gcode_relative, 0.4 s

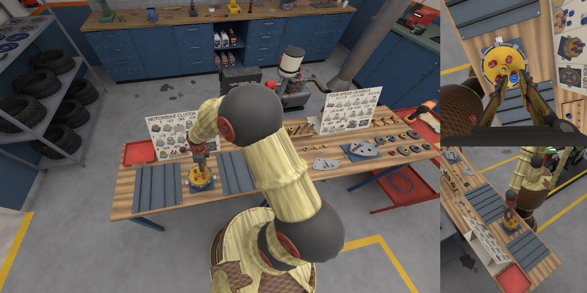R 464 196 121, 1 0 -100, 97 -23 0, 27. Base. Camera 47 180 925, 55 -11 -83, -20 -98 0

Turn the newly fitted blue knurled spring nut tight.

G91 G1 X-0.1 Y0.0 Z0.9 A-0.1 B0.1 C47.9 S27.2
